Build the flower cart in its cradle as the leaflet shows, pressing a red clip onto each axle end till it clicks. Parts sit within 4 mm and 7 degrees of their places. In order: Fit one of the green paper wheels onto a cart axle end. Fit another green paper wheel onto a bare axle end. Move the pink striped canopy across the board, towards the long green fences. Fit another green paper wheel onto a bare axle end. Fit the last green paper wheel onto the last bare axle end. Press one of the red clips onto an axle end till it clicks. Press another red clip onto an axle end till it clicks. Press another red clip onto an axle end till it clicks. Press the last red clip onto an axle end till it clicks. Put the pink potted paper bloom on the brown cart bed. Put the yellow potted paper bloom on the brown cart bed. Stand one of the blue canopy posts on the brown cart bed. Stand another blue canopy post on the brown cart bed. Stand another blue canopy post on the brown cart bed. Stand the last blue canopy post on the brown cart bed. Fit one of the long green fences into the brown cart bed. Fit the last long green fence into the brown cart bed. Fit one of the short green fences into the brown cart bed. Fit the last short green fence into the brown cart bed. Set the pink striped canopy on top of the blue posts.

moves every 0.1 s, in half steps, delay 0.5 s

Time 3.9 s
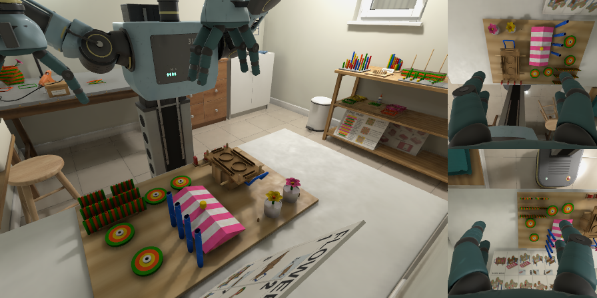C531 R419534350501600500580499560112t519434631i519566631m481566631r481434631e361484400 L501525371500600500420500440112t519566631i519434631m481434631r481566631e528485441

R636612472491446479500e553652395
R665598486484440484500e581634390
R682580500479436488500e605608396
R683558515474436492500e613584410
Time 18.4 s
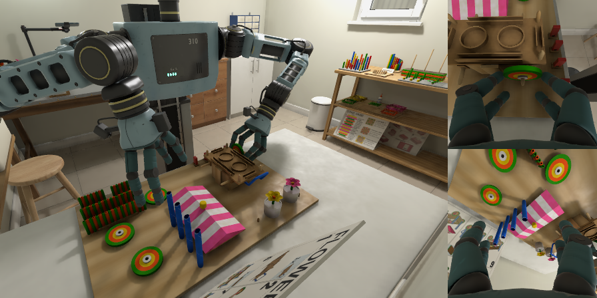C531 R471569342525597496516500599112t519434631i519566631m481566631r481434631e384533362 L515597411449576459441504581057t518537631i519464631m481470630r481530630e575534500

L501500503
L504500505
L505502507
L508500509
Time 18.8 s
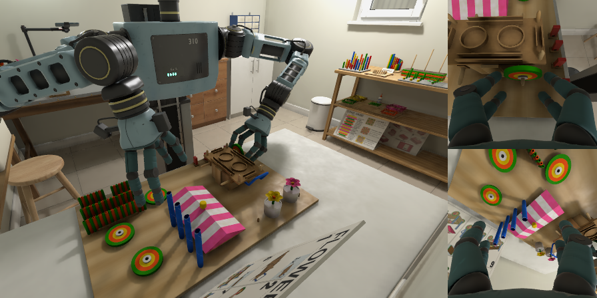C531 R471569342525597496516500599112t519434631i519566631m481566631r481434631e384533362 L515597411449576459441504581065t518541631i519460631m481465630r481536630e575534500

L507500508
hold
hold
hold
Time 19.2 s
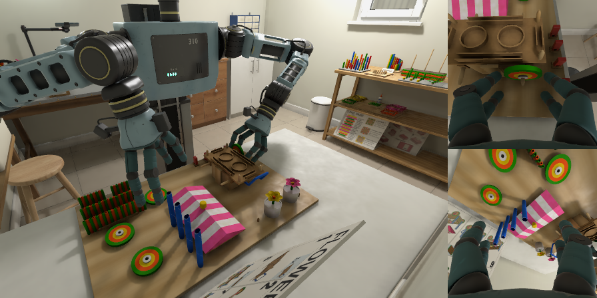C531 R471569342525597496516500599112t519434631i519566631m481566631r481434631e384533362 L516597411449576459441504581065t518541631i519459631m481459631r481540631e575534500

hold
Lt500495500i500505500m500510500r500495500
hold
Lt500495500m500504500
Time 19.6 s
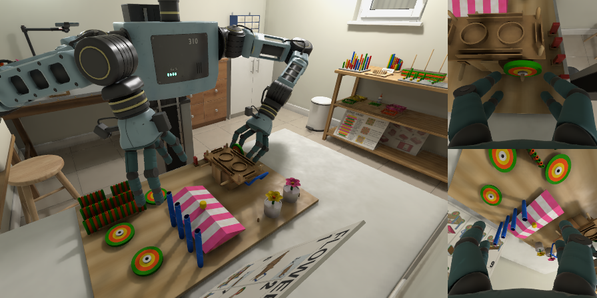C531 R471569342525597496516500599112t519434631i519566631m481566631r481434631e384533362 L517597412449576459441504581065t518541631i519459631m481459631r481540631e575534502

Lt500495500i500505500m500504500r500495500
Lt500495500i500505500r500495500
Lt500499500i500501500m500502500r500499500
Lt500496500i500507499m500508499r500493499
Lt500499500i500501500m500501500r500499500
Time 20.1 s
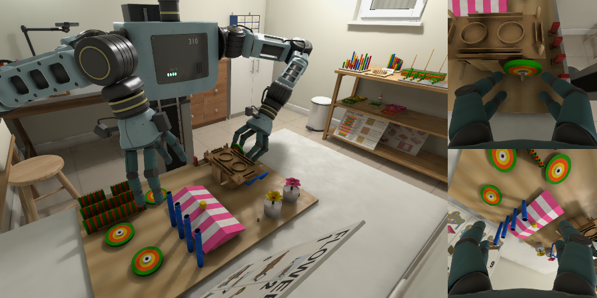C531 R471569342525597496516500599112t519434631i519566631m481566631r481434631e384533362 L517597412449576459441504581058t518537631i519463631m481466632r481537631e575534502

L497500501t500495500i500507499m500507499r500493499
L494500499t501500500i500499500m500498500r500501500
L490500494t500501500r500501500
L486498492t500502500i500498500m500496500
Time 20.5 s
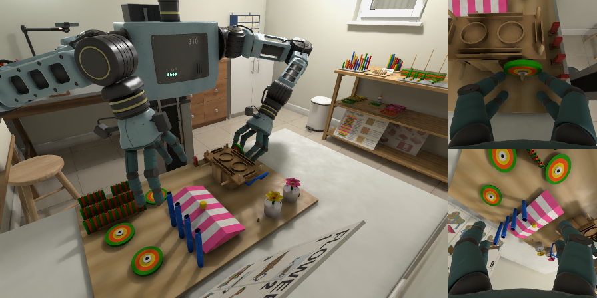C531 R471569342525597496516500599112t519434631i519566631m481566631r481434631e384533362 L517597412449576459441504581050t518533631i519467631m481468632r481533631e575534502

L488498493
hold
hold
hold
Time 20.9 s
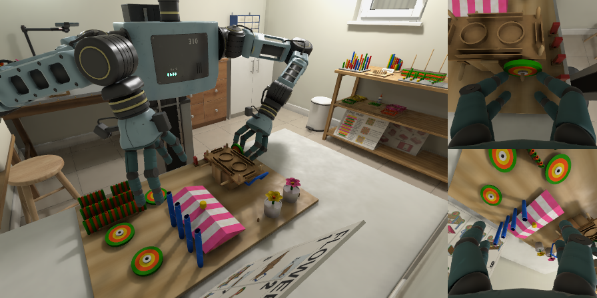C531 R471569342525597496516500599112t519434631i519566631m481566631r481434631e384533362 L517597412449576459441504581043t519530631i519470631m481472631r481529631e575534501

Lt500499500
hold
Li500499501
R487506506499494497500t500512500i500488500m500488500r500512500 L504494505
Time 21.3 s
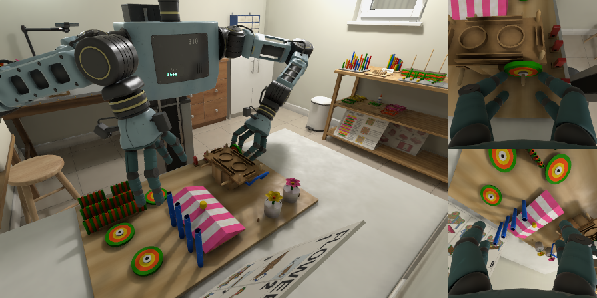C531 R471569342525597496516500599112t519434631i519566631m481566631r481434631e384533362 L515597411449576459441504581046t519532631i519469631m481469631r481531631e575534500

R468516516500486491500 L515482513
R443534532504472481500t500511500i500489500m500489500r500511500 L530458524
R424550553506460473500t500510499i500490499m500490499r500510499 L538428533
R422562575506450465500t500511500i500489500m500489500r500511500 L556410551
R436570597505444459500t500501500i500499500m500499500r500501500 L578408572i500501499
R460572606503444458500t500509500i500486500m500486500r500514500 L599414593
R485572607502450460500t500503500i500496500m500496500r500504500 L612420603
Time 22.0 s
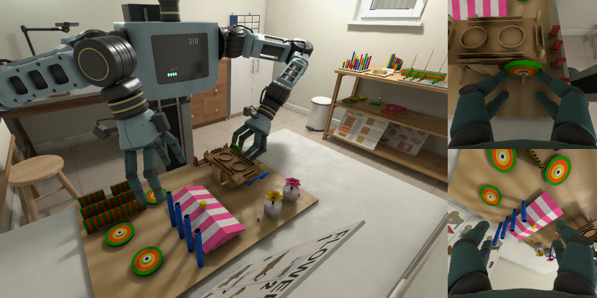C531 R470569343527596497513500599099t519443632i519558632m481558632r481442632e382533363 L516597411449576459441504581046t518531631i519468632m481469631r481531631e575534500

R501568588502462469500 L603430598
R504562558500476479500t500508499i500489499m500489499r500511499 L585442581
R502550529t500499500i500501500m500501500r500499500 L560460557
R500532512t500499500 L536476534
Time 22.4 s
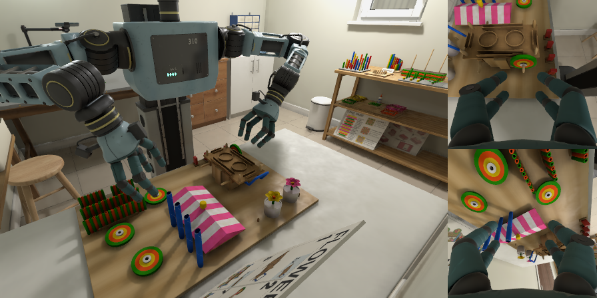C531 R460577351539592506493497600078t519454631i519548631m481548631r481452631e365527375 L522587416449576459441504580046t518531631i519468632m481469631r481531631e573529512

R499518506i500505500m500505500r500495500 L520488518
L508494509
hold
R499500502
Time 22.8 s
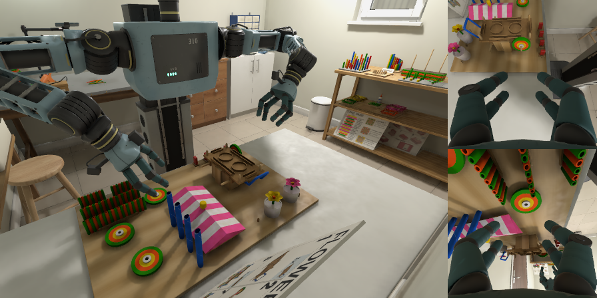C531 R458588366553583518468499595069t519457631i519543631m481543631r481457631e359522381 L538575431450576458440504580045t518531631i519469631m481469631r481531631e566524531

hold
hold
hold
hold
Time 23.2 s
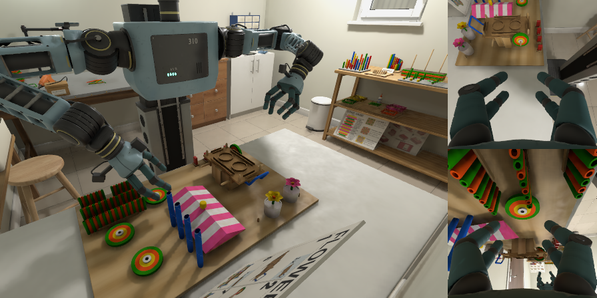C531 R458593369555581520465501594069t519458631i519542631m481542631r481458631e360523380 L545571436449576459441504581045t518531631i519469631m481469631r481531631e563523535

R498498499
hold
hold
hold
R499500502
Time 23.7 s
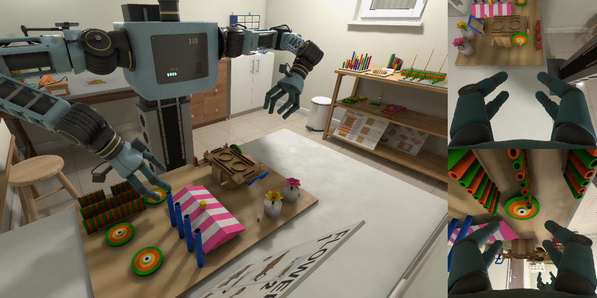C531 R458593369555581520465501594069t519458631i519543631m481543631r481457631e360523380 L545571437449576459441504581045t518531631i519469631m481469631r481531631e563523535

hold
hold
R496520502
R495536501501500498500
R495544501
R496538500
R497524501
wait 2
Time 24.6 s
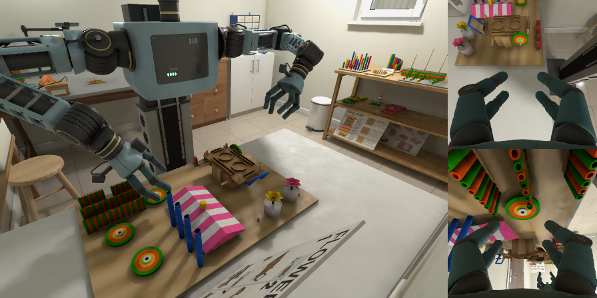C531 R458593368555581520465501594069t519458631i519543631m481543631r481457631e360523380 L545571437449576459441504581045t518531631i519469631m481469631r481531631e563523535

hold
hold
hold
Rt500507500i500493500m500493500r500507500
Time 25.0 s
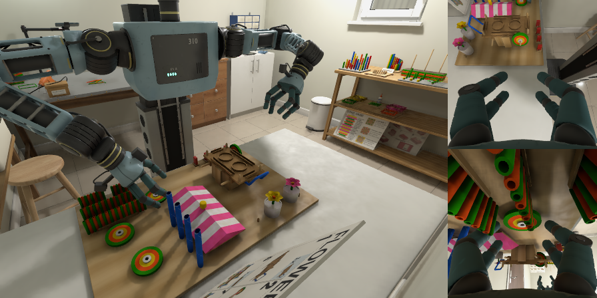C531 R458600368555581521465500594069t519458631i519543631m481543631r481457631e360525379 L545571436449576459441504581045t518531631i519469631m481469631r481531631e563523535

R499500502t500512500i500489500m500489500r500511500
Rt500501500i500498500m500499500r500501500
Rt500503499i500492499m500495499r500505499
R500500500t500503499i500492499m500495499r500505499
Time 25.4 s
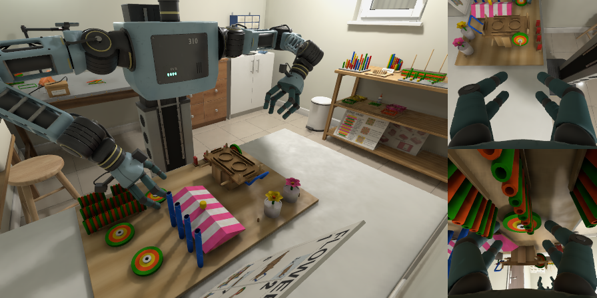C531 R458600368555581521465500594069t519457631i519543631m481543631r481457631e361525379 L545571437449576459441504581045t518531631i519469631m481469631r481531631e563523535

hold
Rt500504500i500492500
Rt500504500m500497500r500503500
Ri500492500
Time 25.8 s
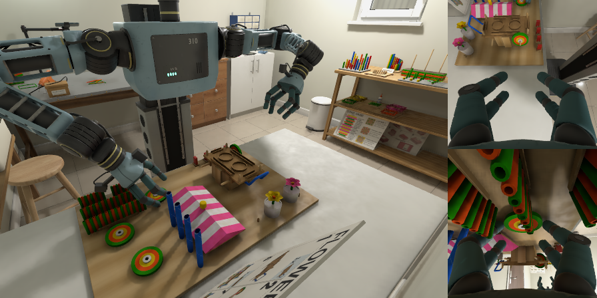C531 R458600368555581521465500594059t518464631i519539631m481536631r481464631e360525379 L545571437449576459441504581045t518531631i519469631m481469631r481531631e563523535

Rt500504500m500498500r500502500
R499496502
R499484502
R500470504500498500500
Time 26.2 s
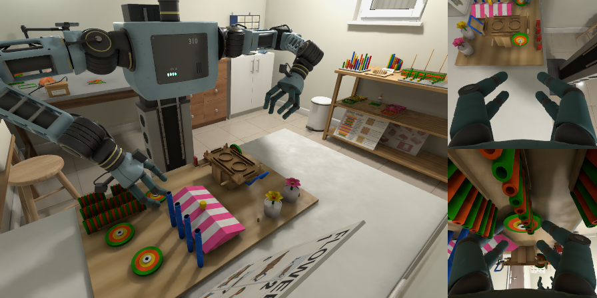C531 R458600368555581521465500594056t518465630i519537631m481532631r481468631e361525379 L545571436449576459441504581045t518531631i519469631m481469631r481531631e563523535

R502456513500496500500
R506450529500490500500
R519462564500478500500
R528482596500468500500
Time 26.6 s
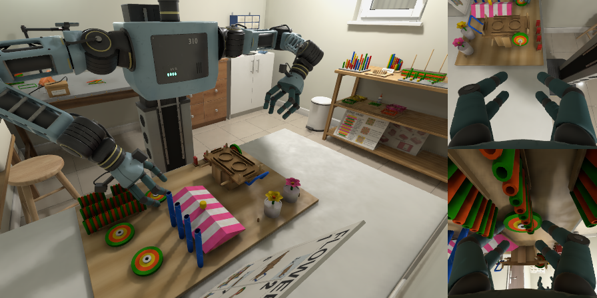C531 R458600368555581521465500594056t518465631i519537631m481530631r481470631e361525379 L545571437449576459441504581045t518531631i519469631m481469631r481531631e563523535

R536498615500462500500
R533510611500462500500
R524526583500472500500
R513538549
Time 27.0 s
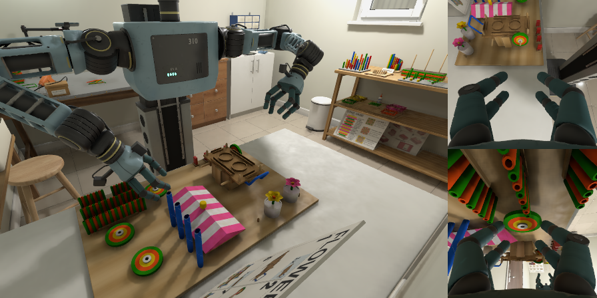C531 R458596369555581521464500593056t518465631i519536631m481530631r481470631e360523380 L545571436449576459441504581045t518531631i519469631m481469631r481531631e563523535

R503540523
R500534509
hold
R499510502
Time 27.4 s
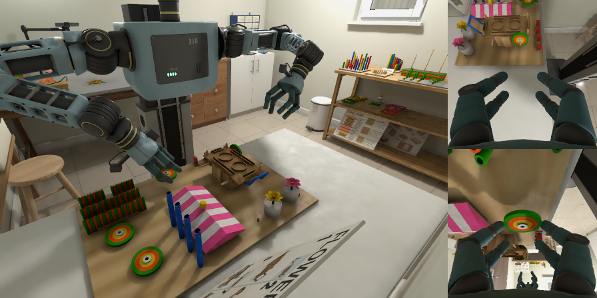C531 R463593385550581530448500585056t518465631i519536631m481530631r481470631e362527378 L545571437449576459441504581045t518531631i519469631m481469631r481531631e563523535

hold
hold
hold
hold
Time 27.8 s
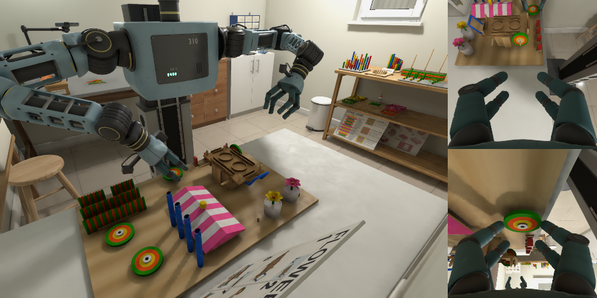C531 R464599391548581534442500581056t518465631i519536631m481530631r481470631e365532376 L545571437449576459441504581045t518531631i519469631m481469631r481531631e563523535

L500500500502498501500
L503500499510494503500
L507502495519484506500
L514504492530474508500
L519504488540462511500
L523504483550452513500
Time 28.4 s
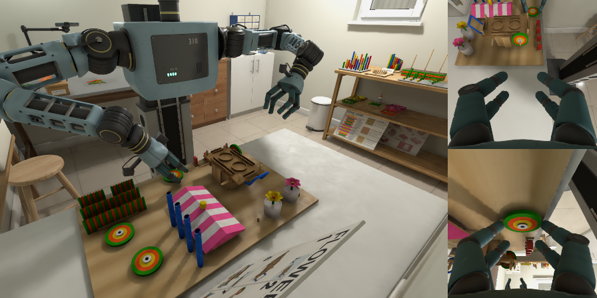C531 R464600391548581534442500581056t518465631i519536631m481530631r481470631e365533375 L545571437449576459441504581045t518531631i519469631m481469631r481531631e563523535

L528504479559440513500
L531502474566428513500
L531502469572416511500
L532498463574406508500
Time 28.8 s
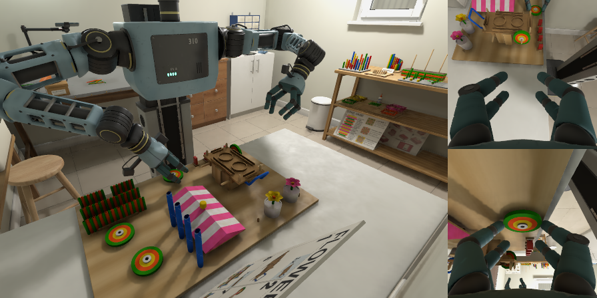C531 R464600391548581534442500581056t518465631i519536631m481530631r481470631e365533375 L546571436449577462436496577045t518531631i519469631m481469631r481531631e565523533

L530496460573398505500
L528492456572392502500e524512410
L524490454570388498500e520516408
L521488452566386496500e516518408
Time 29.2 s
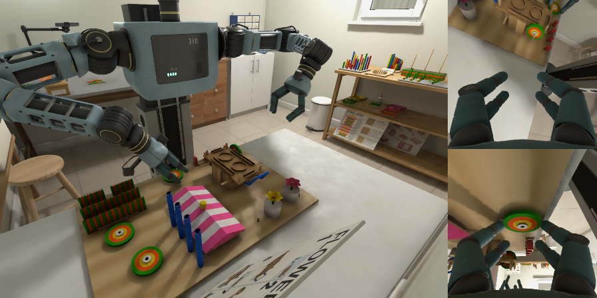C531 R464600391548581534442500581056t518465631i519536631m481530631r481470631e365533375 L550572433453584472419471551045t518531631i519469631m481469631r481531631e569524525

L515488453561388494500e511516412
L511488456555392492500e506514416
L507488460549400491500e502516428
L504488465542410492500e499512433
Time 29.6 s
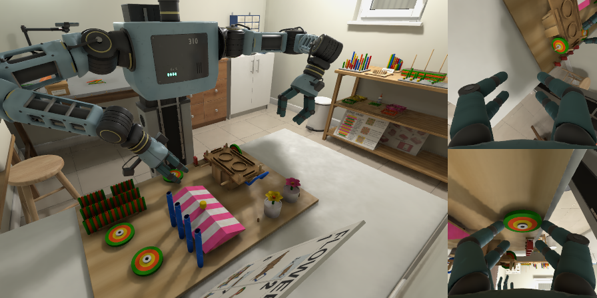C531 R464600391548581534442500581056t518465631i519536631m481530631r481470631e365533375 L555572427460590484409459491045t518531631i519469631m481469631r481531631e574525513

L501490470535422490500e497512441
R499500502 L499492477528434491500e496510454
L498494483520450493500e496512463
L499494490512466495500e497506473
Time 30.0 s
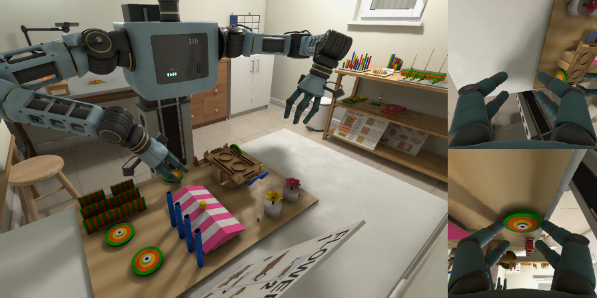C531 R464600391548581534442500581056t518465631i519536631m481530631r481470631e365533375 L559571420468595495433474431045t518531631i519469631m481469631r481531631e576528499

L499496495506482497500
hold
hold
hold
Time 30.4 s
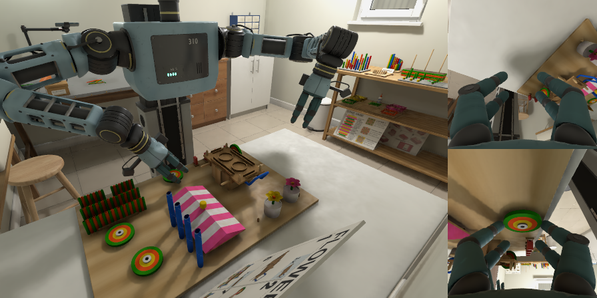C531 R464600391548581534442500581056t518465631i519536631m481530631r481470631e365533375 L559569415473596502470494405045t518531631i519469631m481469631r481531631e576529489

hold
Rt500502500i500496500 L471492498501504505500t500512500i500488500m500488500r500512500
R499498502t500499500i500499500 L441484490505506512500
Rt500498500i500502500m500502500r500498500 L403482479507508516500
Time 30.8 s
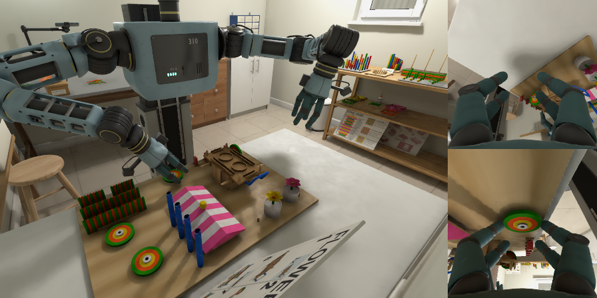C531 R464600391548581534442500581056t518465631i519536631m481530631r481470631e365533376 L559568414474597504484500401045t518531631i519469631m481469631r481531631e575530487

Rt500496500i500504500m500505500r500495500 L376486471508510518500
R500496500t500492500i500509500m500513500r500487500 L359494468508510518500
Rt500494500i500507500 L349502467507510520500
R499494502t500497500i500503500 L346508467506510522500
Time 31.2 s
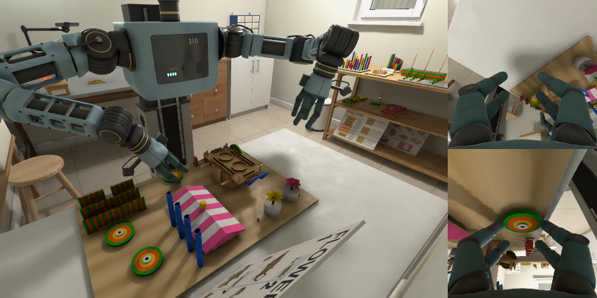C531 R464600391548581534442500581056t518464631i519536631m481530631r481470631e365533376 L559568414474597504484500401049t518533631i519468631m481467631r481533631e575530486

R499488502m500504500r500496500 L344514466506508522500
R498470499 L344518466507508525500
R498450492 L344524466507508525500
R490430465 L344528466507510525500
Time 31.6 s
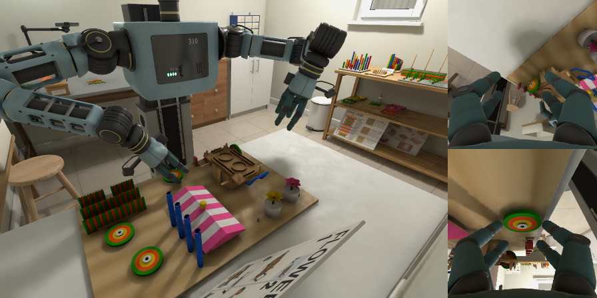C531 R464600391548581534442500581064t518460631i519540631m481534631r481466631e365533376 L542566410467594509479502402068t518542631i519458631m481457631r481542631e574531478

R480414434 L346534467507510525500
R470406403 L349538467506510526500
R467400384 L349544467506510529500
R465400376 L353552467505510531500
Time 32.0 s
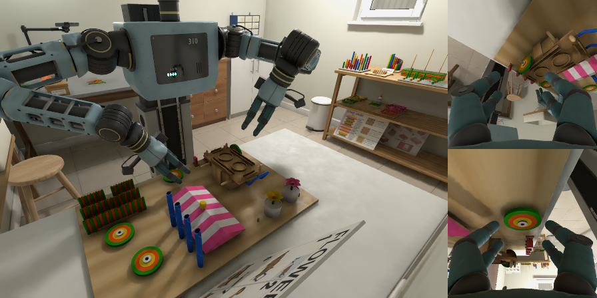C531 R464599391548581534442500581071t518457631i519544631m481542631r481458631e365532376 L522567405459590514475503403069t518543631i519458631m481457631r481543631e569535466

R466398374501498498500 L356558466505510531500
R465400376 L366566469505510531500
R466404382 L378570472505508531500
R471420401 L410572481503506523500
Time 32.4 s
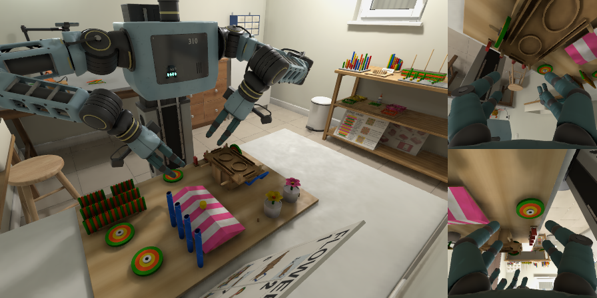C531 R462587383547581534442500581070t518457631i519543631m481542631r481458631e362526378 L495572399448582521468504405069t518543631i519458631m481457631r481543631e559541453

R478438425 L442566488500502516500
R487460454 L472550496
R493476475 L488532500498500503500
L496516502499500502500
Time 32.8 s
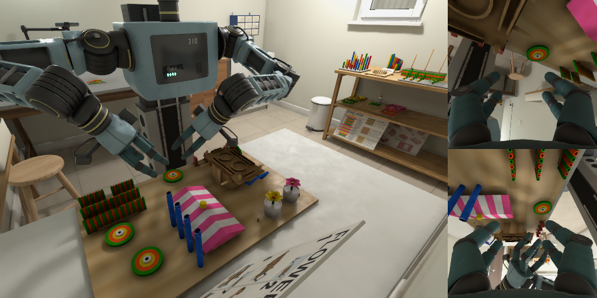C531 R456572363548581534442500581070t518457631i519543631m481542631r481458631e361523378 L472580393437572528462503408069t518543631i519458631m481457631r481543631e546548443

L499506502
hold
hold
hold
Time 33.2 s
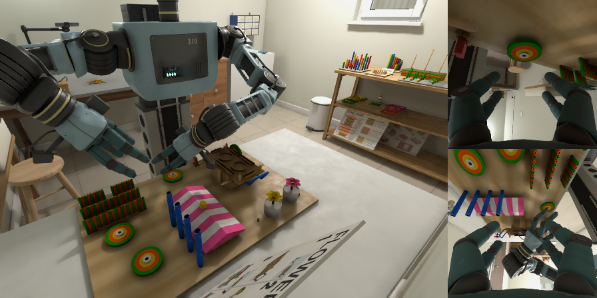C531 R452561349548581535441500581070t518457631i519543631m481542631r481458631e364525375 L461590390431565532459501409069t518543631i519458631m481457631r481543631e536554440

hold
hold
hold
R502498504
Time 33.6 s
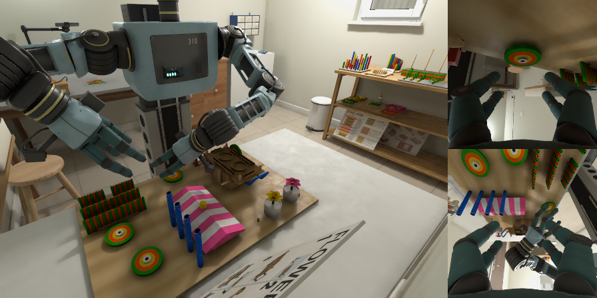C531 R452560348548581534441500581070t518457631i519543631m481542631r481458631e365525375 L460592390430564532459500409069t518543631i519458631m481457631r481543631e535555440

hold
L501498505
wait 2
L501500503
hold
L502510501
L502528501
L502542501
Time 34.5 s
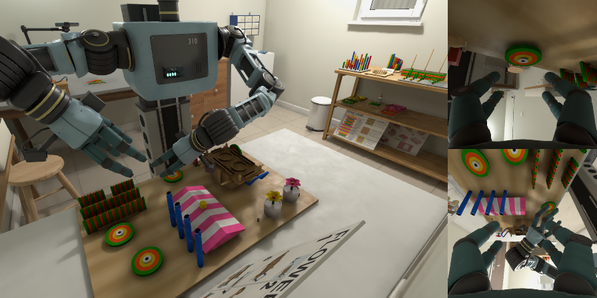C531 R452560348548581534441500581070t518457631i519543631m481542631r481458631e365526374 L460592391430564532459500409069t518543631i519458631m481457631r481543631e535555440

L501542503
L501532503
L501518503
hold
hold
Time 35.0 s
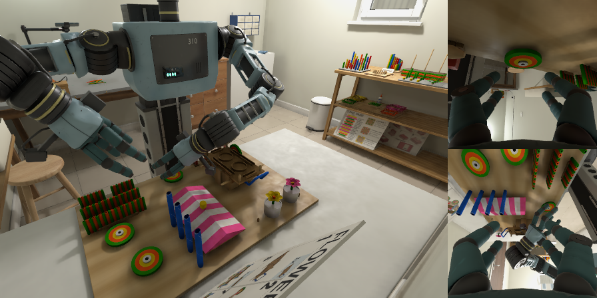C531 R452560348548581534441500581070t518457631i519543631m481542631r481458631e365526374 L460595390430564532459500409069t518543631i519458631m481457631r481543631e535555441

hold
Lt500501500
hold
Lt500494500i500506500m500506500r500494500
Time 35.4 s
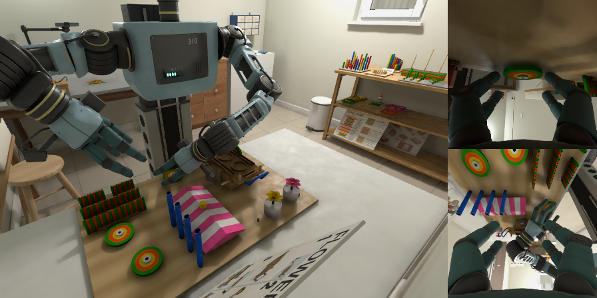C531 R452560348548581534441500581070t518457631i519543631m481542631r481458631e365526374 L460600390430564532459500409069t518543631i519458631m481457631r481543631e534557441

Lt500499500i500503500m500502500r500498500
Lt500496500i500507500m500506500r500494500
Lt500496500i500508500m500505500r500495500
hold
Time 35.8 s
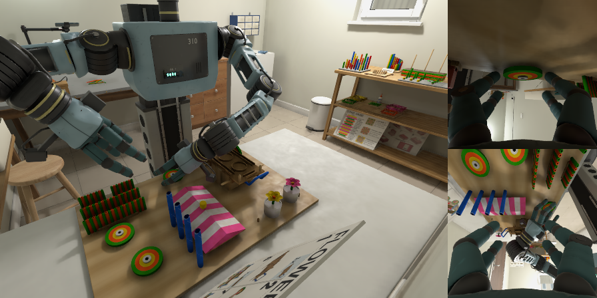C531 R452560348548581534441500581070t518457631i519543631m481542631r481458631e365526375 L460600390430564532459500409069t518543631i519458631m481457631r481543631e534557441

Lt500496500i500507500m500504500r500496500
Lt500496500i500507500m500504500r500496500
Lt501496500i500507500m500504500r500496500
L499496502t501495500i500508500m500504500r500496500
